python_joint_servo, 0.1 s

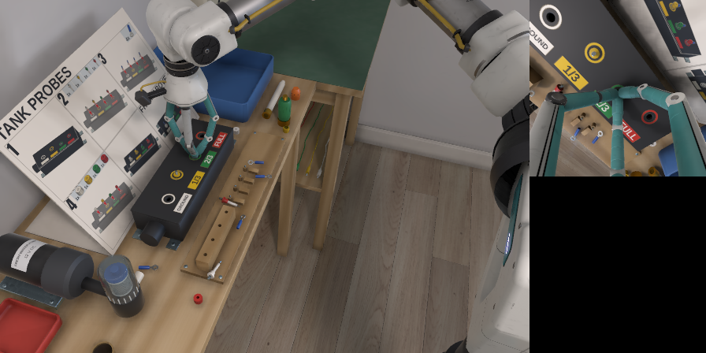R joints 116 36 -113 101 104 -76 121, 631 -157 74, 0 0 -100, 48 -88 0, 0, tips 0 -5 199, 7 4 200, -5 3 200. Torso joints 259. Base. Camera 204 397 741, 29 -61 -73, -90 -44 1
arm.servo_j([2.032, 0.627, -1.979, 1.759, 1.806, -1.334, 2.118])
arm.gripper.move(0.000)
arm.move_thumb(0.000, -0.005, 0.199)
arm.move_index(0.007, 0.004, 0.200)
arm.move_middle(-0.005, 0.003, 0.200)
torso.move(0.259)
base.move(0.000, 0.000, 0.000)

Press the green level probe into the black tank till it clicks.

arm.servo_j([2.036, 0.630, -1.976, 1.762, 1.808, -1.336, 2.118])
arm.gripper.move(0.005)
arm.move_thumb(0.000, 0.003, 0.196)
arm.move_index(-0.007, -0.003, 0.194)
arm.move_middle(0.008, -0.005, 0.194)
